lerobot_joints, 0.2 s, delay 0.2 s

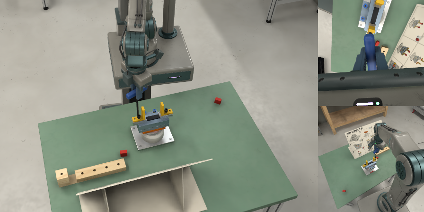R joints -5 4 -16 115 1 61 50, 439 -72 272, 0 0 -100, 88 47 0, 17. Torso joints 505. Base. Camera 1357 -195 1292, -63 14 -76, 19 98 3
{"j1.pos": -4.6, "j2.pos": 3.8, "j3.pos": -16.2, "j4.pos": 115.4, "j5.pos": 1.5, "j6.pos": 61.0, "j7.pos": 49.9, "grip.pos": 16, "t1.pos": 505.0, "forward.pos": 0.0, "left.pos": 0.0, "turn_left.pos": 0.0}

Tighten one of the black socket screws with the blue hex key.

{"j1.pos": -5.1, "j2.pos": 3.3, "j3.pos": -15.8, "j4.pos": 116.2, "j5.pos": 1.6, "j6.pos": 60.9, "j7.pos": 52.8, "grip.pos": 0, "t1.pos": 505.0, "forward.pos": 0.0, "left.pos": 0.0, "turn_left.pos": 0.0}
